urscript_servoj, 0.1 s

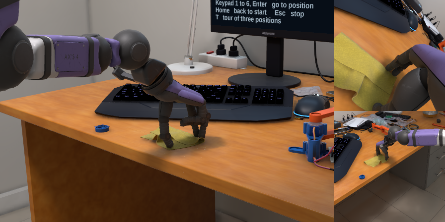R joints -23 3 87 35 -50 -5, 483 93 18, 5 -6 -100, 99 -14 6, 62, tips 15 9 122, 24 86 123, 6 86 123, -9 31 79, -18 33 70. Torso joints 399. Camera -297 -702 368, 65 71 -26, 73 -68 -3
servoj([-0.4072, 0.0510, 1.5236, 0.6107, -0.8708, -0.0845])
rq_move(84)
set_thumb([0.015, 0.009, 0.122])
set_index([0.024, 0.086, 0.123])
set_middle([0.006, 0.086, 0.123])
set_ring([-0.009, 0.031, 0.079])
set_little([-0.018, 0.033, 0.070])
set_torso([0.399])

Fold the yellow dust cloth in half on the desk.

servoj([-0.4072, 0.0466, 1.5169, 0.6033, -0.8596, -0.0757])
rq_move(85)
set_little([-0.018, 0.033, 0.071])
